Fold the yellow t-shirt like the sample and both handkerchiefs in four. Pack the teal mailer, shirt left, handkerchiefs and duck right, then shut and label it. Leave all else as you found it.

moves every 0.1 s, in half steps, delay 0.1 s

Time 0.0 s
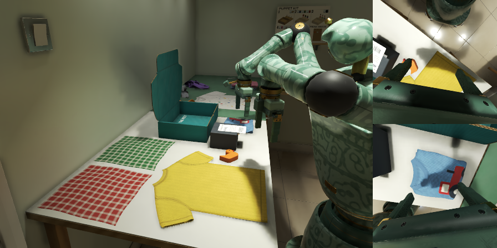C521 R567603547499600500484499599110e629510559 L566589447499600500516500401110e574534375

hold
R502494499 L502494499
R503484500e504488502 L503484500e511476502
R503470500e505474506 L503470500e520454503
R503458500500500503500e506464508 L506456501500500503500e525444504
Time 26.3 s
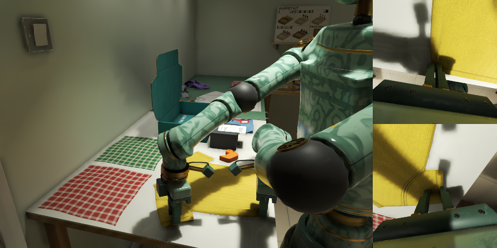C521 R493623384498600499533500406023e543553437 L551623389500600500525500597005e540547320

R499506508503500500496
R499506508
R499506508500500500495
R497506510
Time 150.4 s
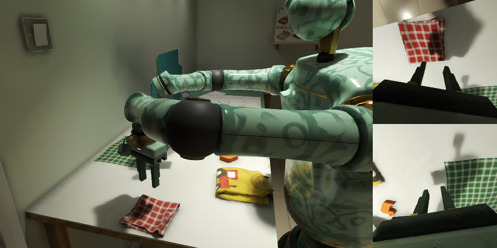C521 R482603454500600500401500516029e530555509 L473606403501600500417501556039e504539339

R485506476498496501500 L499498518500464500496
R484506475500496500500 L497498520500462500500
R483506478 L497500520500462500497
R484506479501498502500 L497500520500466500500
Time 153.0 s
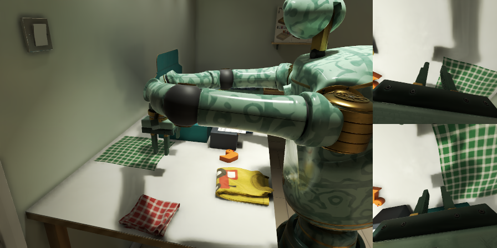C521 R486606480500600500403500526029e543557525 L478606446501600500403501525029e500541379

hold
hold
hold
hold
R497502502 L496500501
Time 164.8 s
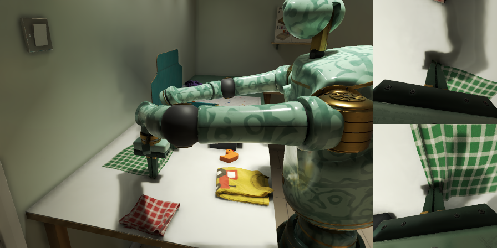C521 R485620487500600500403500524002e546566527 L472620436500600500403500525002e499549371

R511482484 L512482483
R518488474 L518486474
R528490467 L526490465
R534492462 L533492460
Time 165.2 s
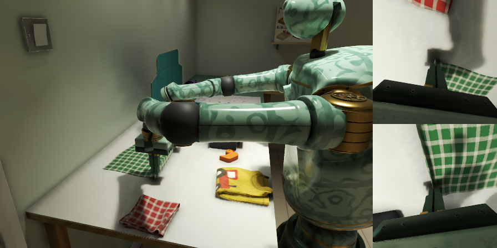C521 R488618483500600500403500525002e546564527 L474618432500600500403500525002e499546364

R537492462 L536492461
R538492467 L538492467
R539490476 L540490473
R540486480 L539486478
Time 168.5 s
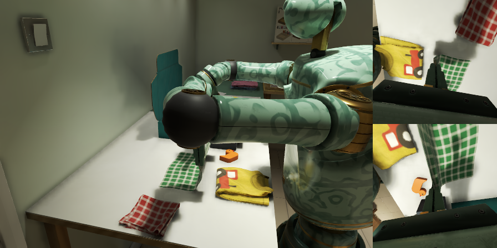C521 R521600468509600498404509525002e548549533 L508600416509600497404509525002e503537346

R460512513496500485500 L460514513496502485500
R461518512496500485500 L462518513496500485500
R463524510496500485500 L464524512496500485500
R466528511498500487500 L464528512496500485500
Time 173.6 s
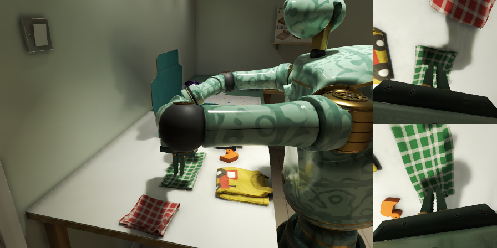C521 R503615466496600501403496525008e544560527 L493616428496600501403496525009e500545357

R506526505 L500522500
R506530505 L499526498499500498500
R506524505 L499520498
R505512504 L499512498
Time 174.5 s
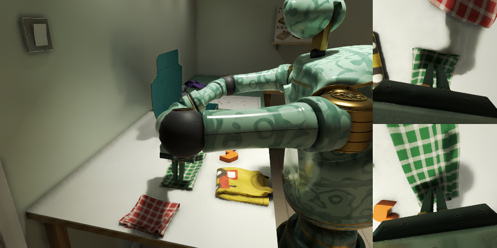C521 R505621467496600501403496525008e546564528 L492621428496600500403496525009e500548357

L500512500
R499500498 L500508500
L501506502
hold
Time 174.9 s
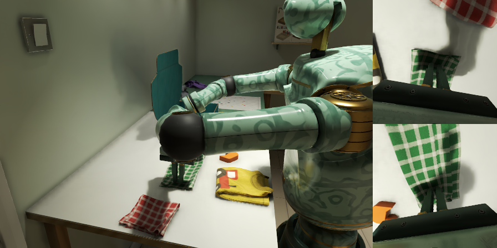C521 R504622467496600501403496525008e546565527 L492623427496600502403496525009e500550357

R500500500499500498500 L503504500500500500497
hold
R500500500500502500507 L500504500500500500511
R498500501 L497502500
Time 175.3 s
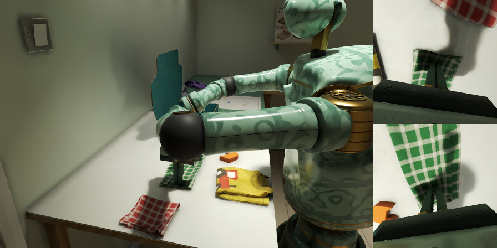C521 R504622467497600501403497525011e546565527 L493623428496600501403496525004e500550357

R497500500500500500507 L498502501500500500508
R496500501 L497502502
R496502501500500500508 L498502501500500500507
L496504501
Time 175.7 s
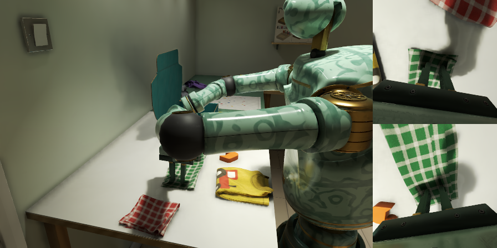C521 R503622468497600501403497525030e546565527 L492623428496600501403496525029e500550357

R498500501500500500507 L496504501500500500508
R496500501 L496502501
R496502501501500502507 L497502500501500502507
R496502501 L496502501
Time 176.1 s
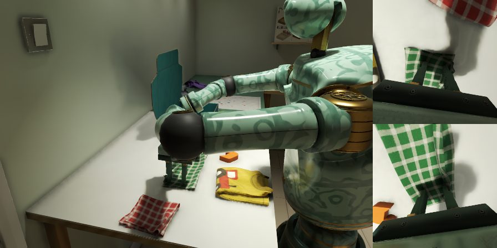C521 R503622468497600501403497525044e546565527 L491623428497600501403496525044e500550357

R497502502500500500508 L496504501500500500507
R494500502 L496504501
R497502502500500500507 L496504501501500502508
R496502501 L494502502
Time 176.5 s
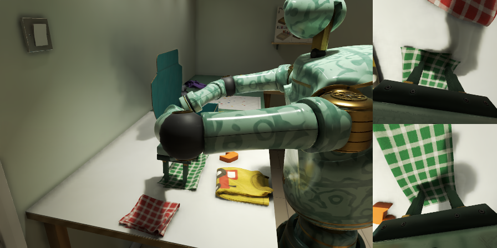C521 R502622468497600501403497525060e546565526 L490623428497600502403497525060e500550358

R496500501501500502507 L496502501500500503507
R494500502 L496504501
R497502502501500502507 L496504501500500500507
R497502502 L494504499
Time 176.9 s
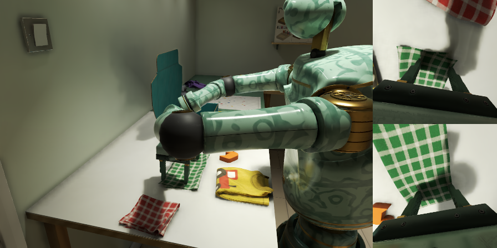C521 R501622468497600501403496525074e545565526 L489623429496600501403496525074e500550358

R497502502 L496502501
L497500500
hold
R500500500 L500500500
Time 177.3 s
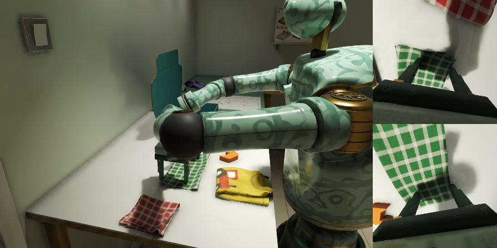C521 R500622468497600501403497525074e545565526 L488623428497600501403497525074e500550358

hold
hold
L500498500500500503500
R500498500 L500496500
hold
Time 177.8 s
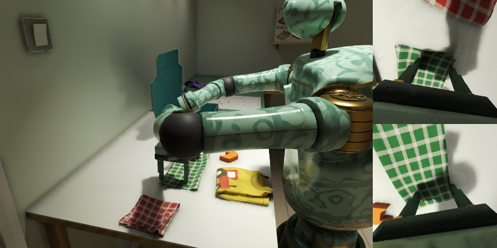C521 R500622468497600501403496525074e545565526 L488622429496600501403496525074e500549358

hold
R503498500498500501500 L503498500
R504498499 L506498498
R510498497 L510498497
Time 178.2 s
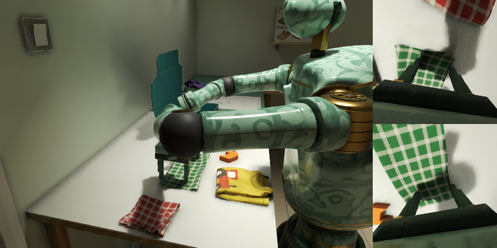C521 R500622468496600501403496525074e546565527 L489622429496600501403495525074e500549358

R514500495 L515498496
R515500496 L516500495
R515500496 L518500494
R515498496 L518500494
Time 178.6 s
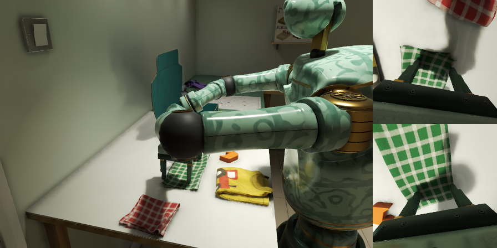C521 R503622468496600501403496525074e546565527 L491622428495600501403495525074e500549357

R513498498 L518498497
R510498497 L513498498
R508500497 L509500498
R504500499
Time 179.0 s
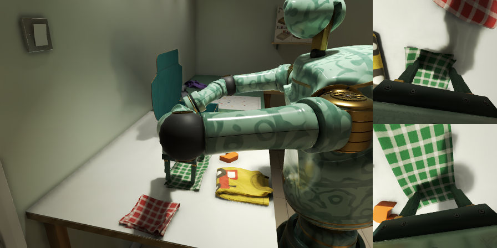C521 R505622467496600501403496525074e547565528 L494622427495600501403495525074e500549356

hold
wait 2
R502496499 L502496499
R500494500 L502494499
R500490500 L500490500
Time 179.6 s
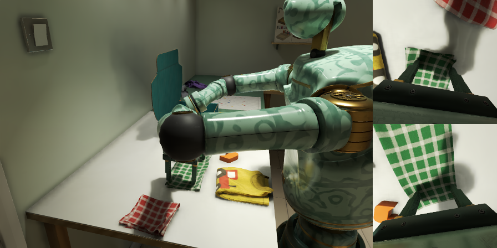C521 R506622467496600501403496525074e547564528 L495622427496600501403495525074e500549356

R500488500 L500488500
R502484499 L500484500
R502480499502500499500 L500480500500502500500
R500478500 L498478501
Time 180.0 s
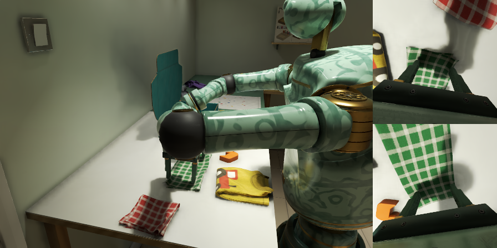C521 R506619467496600501403496525074e546562528 L494619427496600501403495525074e500547356

R500480500500504500497 L497478500499504498497
R499482496500514500500 L496478495499514498500
R498482491500524500497 L494478489499524498495
R498482484499528498500 L492478479499528498500
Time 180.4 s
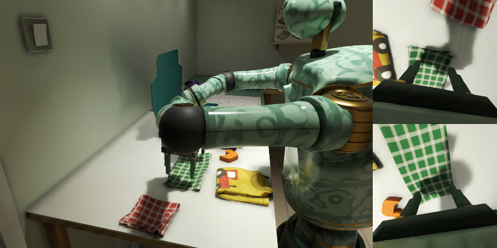C521 R505615467496600501405496532068e545558527 L494615427496600501405496532068e500544355

R497482480499528498496 L487478470499530498496
R497484472499530498500 L485478464499530498500
R494484469499530498497 L483480458499530498497
R495486466499530498500 L484482455499530498500
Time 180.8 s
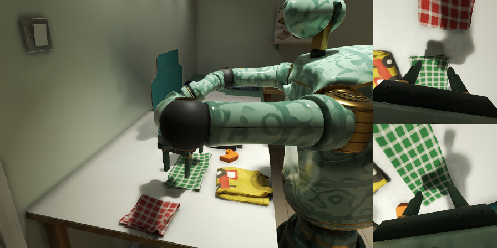C521 R504612462498600501414498551061e541554523 L491610420498600501414498552061e502540348

R495488466500530500497 L481484454499530498497
R494490465500528500500 L482484456499528498500
R494492465499528498497 L483486458499528498497
R494496465499532498500 L484490459499530498500
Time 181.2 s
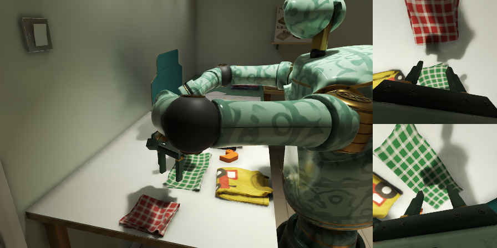C521 R503609453500600501429499570055e538551517 L486607409499600500429500571055e505537340

R495498466500534500497 L484492462500532500497
R492498463500534500500 L484492465500534500500
R491500462500536503500 L485492464500534500500
R492502459500538503500 L484494462500536500500
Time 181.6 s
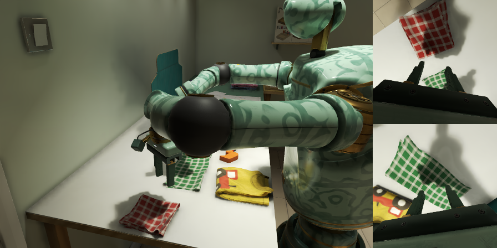C521 R501609447501600500446500584052e534548509 L483605402500600500446500584052e507535335

R492502456500538503495 L483494460500536500495
R491502454500536500500e489500458 L484494462500536500500
R490504457500536500497 L484494465500536500497e513488480
R492506459498538501500 L485494466500536500500e511490484
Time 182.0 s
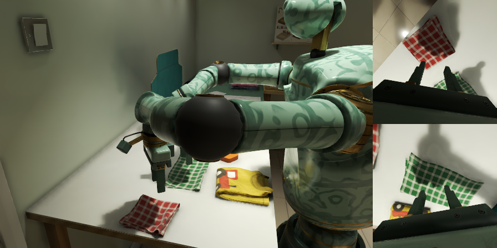C521 R499610436501600501475500597044e532547500 L479604393500600500474500596044e510534329

R493504460500538503500 L487496470500536500500e511490484
R495506466500536503500 L490496473501536502500
R494506472500536503496 L492496479501534502496
R494508479498532501500 L496498485500532500500
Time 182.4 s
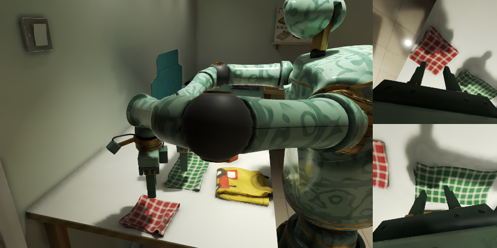C521 R498612430500600500498500600040e531546493 L476604388500600500497500600040e512533326

R496512485500528500500 L497498490500530500500
R497516490500522500500 L498498491500524500500
R500520490498516501500 L499498496500520500500
R501520494498512501500 L500500497500516500500
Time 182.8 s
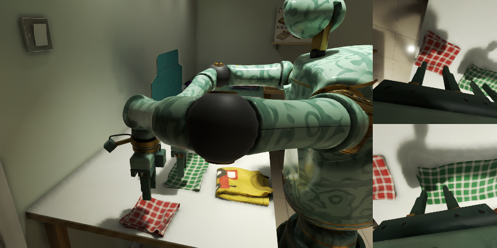C521 R497614426501600500518500598040e530547489 L476603386500600500516500599040e513532325

R500516497500510500500 L502500499500512500500
R499510498501506502500 L502498499500508500500
R500506497501504502500 L502498499
L500500500498502501500
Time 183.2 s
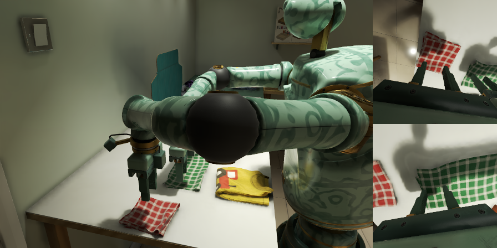C521 R496618426500600500524500597040e530549488 L476603385500600500525500597040e513532325

L500500500
R501498502
hold
R501500502
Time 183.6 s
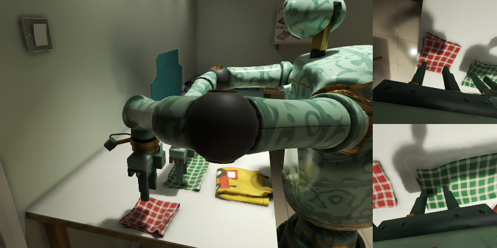C521 R497618426500600500525500597040e530549488 L476604385500600500525500597040e513532325

R500510500
R500520500
R501526502
R501526502
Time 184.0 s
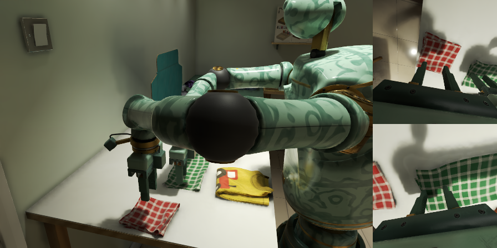C521 R496621426500600500525500597040e530551488 L476604385500600500525500597040e513532325

R501518502
R501514502
R501510502502500499497
R501508502
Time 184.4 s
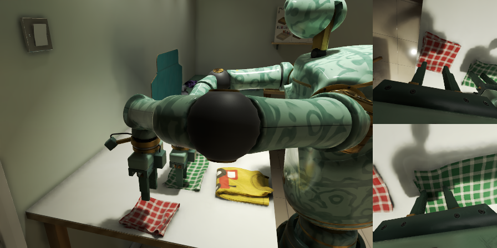C521 R496622426500600499525501597039e530552488 L476603385500600500525500597040e513532325

hold
R502506503503500500497
hold
R502506506502500499495
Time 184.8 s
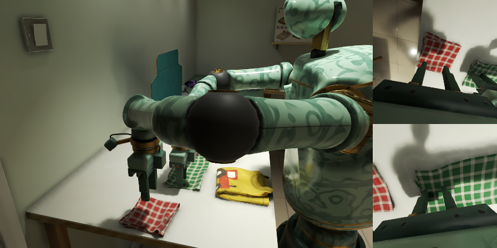C521 R496622426500600499525501597034e530552489 L476604385500600500525500597040e513532325

hold
R502506506502500499496
hold
R504506505503500500496
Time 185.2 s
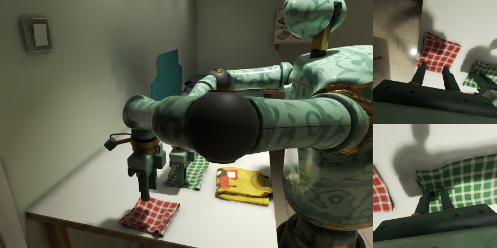C521 R497622426500600499525501597025e530552489 L476603385500600500525500597040e513532325

R502506506
R502506506502500499496
R502506506
R502506506502500499496
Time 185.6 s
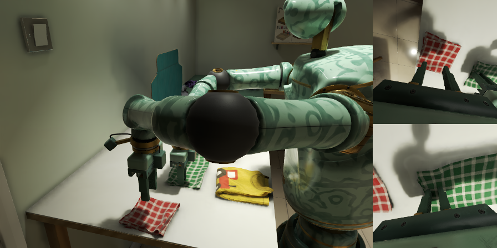C521 R497622427500600499525501597018e530552490 L476603385500600500525500597040e513532325

R502506506
R502506506503500500496
R502506506
R503506508502500499497
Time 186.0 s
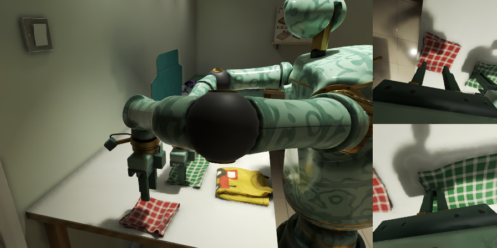C521 R497622427500600499525501597011e530552490 L476603385500600500525500597040e513532325

hold
R502506506502500499497
hold
R504506505502500499507
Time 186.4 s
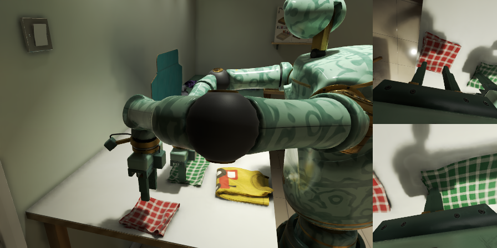C521 R497622428500600499525501597000e530552491 L476603385500600500525500597040e513532325

hold
R501506502502500499495
hold
hold
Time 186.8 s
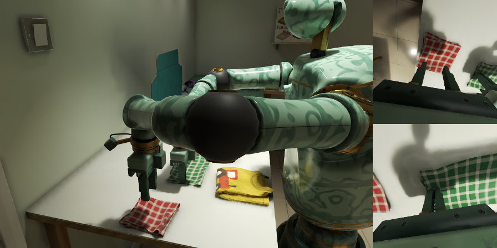C521 R497622428501600500525500597000e530552491 L476603385500600500525500597040e513532325

hold
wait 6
R502496503501500502514
R504486505501500502530
R505484514
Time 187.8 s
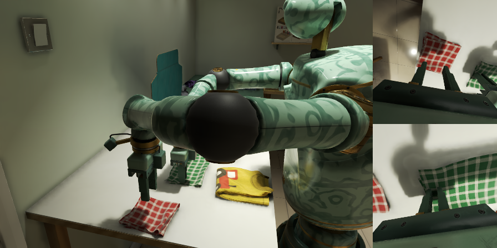C521 R497621429500600500525500597030e530550491 L475604385500600500525500597040e513532325

R508488521500500500516
R508498521
R505504516
R503504510
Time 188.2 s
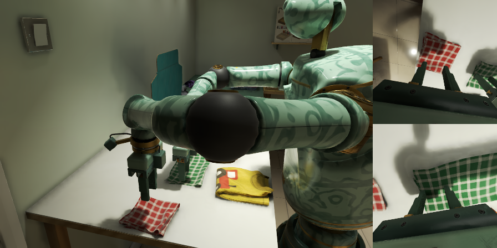C521 R498621433500600500525500597046e531549496 L476603385500600500525500597040e513532325

hold
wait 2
R502502499
R502510499
R499514498
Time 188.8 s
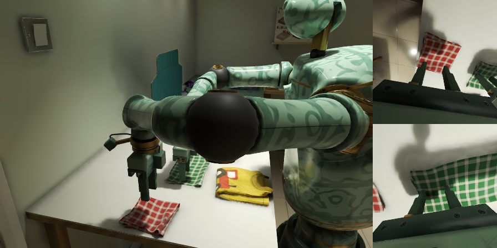C521 R499621433500600500525500597046e531550496 L476603385500600500525500597040e513532325

R499514498
R500514500
R501512502
R501508502
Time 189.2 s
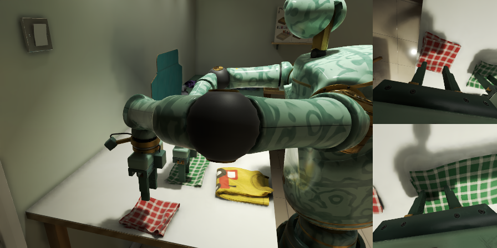C521 R498622433500600499525501597046e531551496 L476603385500600500525500597040e513532325

R501506502
hold
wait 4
R502506499500500500500
hold
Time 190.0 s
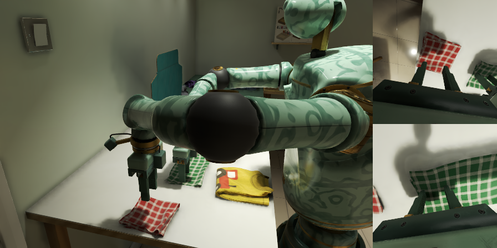C521 R498622433500600499525501597046e531551496 L476603385500600500525500597040e513532325

R502506499500500500500
hold
hold
R501504502
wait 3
R502506499500500500500
R502506499498500501500
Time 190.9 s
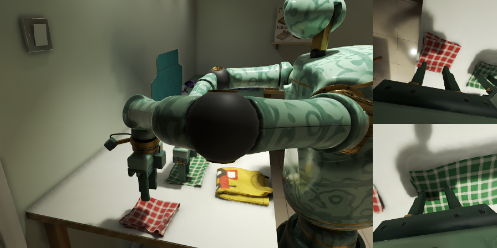C521 R498622433499600498525502597046e531551497 L476603385500600500525500597040e513532325

hold
hold
hold
hold
hold
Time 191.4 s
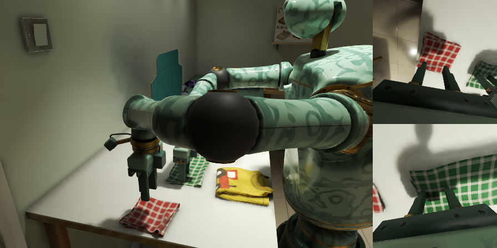C521 R498622433499600498525502597046e531551497 L476603385500600500525500597040e513532325

R501506502499500498494
hold
R502506503500500500497
hold
R502506503500500500495
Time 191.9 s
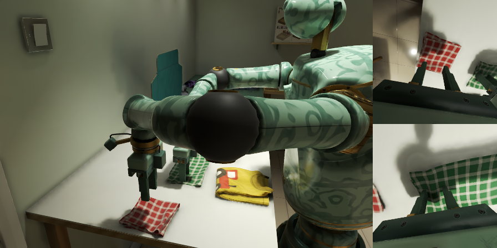C521 R499622433499600498524503597038e531551497 L476603385500600500525500597040e513532325

R502506506
R502506506500500500497
hold
R501506504500500500495
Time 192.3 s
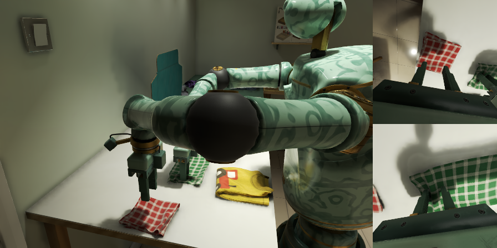C521 R499622433499600497524503597030e531551498 L476603385500600500525500597040e513532325

R502506506
R502506506500502500497
hold
R502506503500500500495
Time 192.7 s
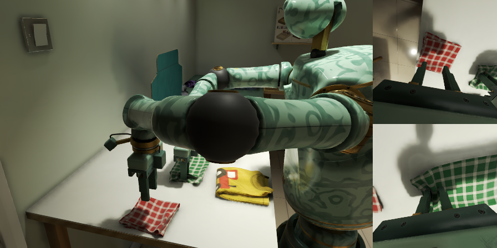C521 R499622434499600497525503597022e532551499 L476603385500600500525500597040e513532325

hold
R501506504500500500497
R502506506
R502506506500500500495
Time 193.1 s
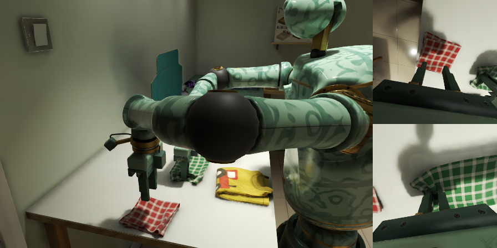C521 R499622434499600497524503597015e532551499 L476603385500600500525500597040e513532325

hold
R502506506502500499497
hold
R502506506
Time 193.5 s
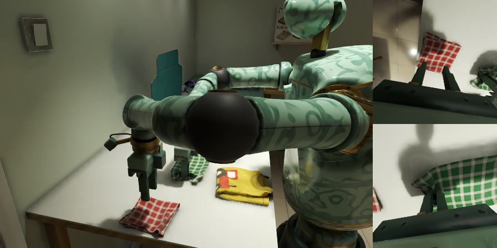C521 R499622435499600497524503597010e532551500 L476603385500600500525500597040e513532325

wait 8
R501508504
hold
R501506504
hold
hold
hold
